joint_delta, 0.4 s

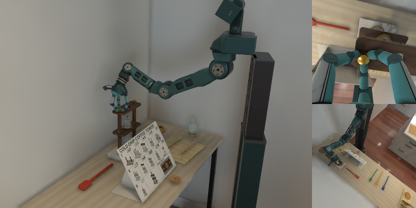R joints 18 54 62 38 -98 121, 643 -115 329, -1 0 -100, -61 -79 0, 19, tips 0 -19 150, 15 8 150, -15 9 151. Torso joints 756. Base. Camera 153 1765 1094, 13 -93 -35, -99 -16 3

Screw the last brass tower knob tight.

R459427661262616912485t500512495i484491491m517490490 B500500500
